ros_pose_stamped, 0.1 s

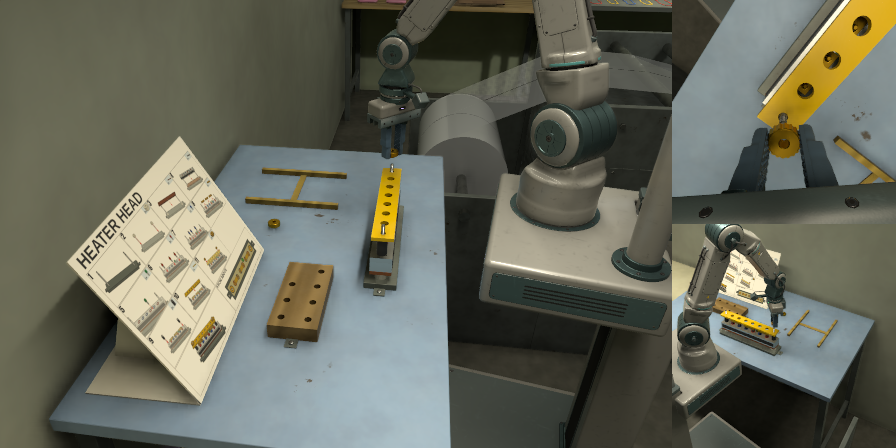R 407 -99 168, 0 -1 -100, 59 81 0, 25. Base. Camera 162 1023 702, 27 -80 -54, -95 -32 -1
pose: {position: {x: 0.4071, y: -0.0991, z: 0.1675}, orientation: {x: 0.312, y: 0.950, z: -0.003, w: 0.003}}
gripper: {position: 0.0245}
base: {forward: 0.0000, left: 0.0000, turn_left: 0.000}

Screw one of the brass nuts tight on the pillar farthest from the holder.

pose: {position: {x: 0.4053, y: -0.0994, z: 0.1586}, orientation: {x: 0.310, y: 0.951, z: -0.002, w: 0.006}}
gripper: {position: 0.0206}
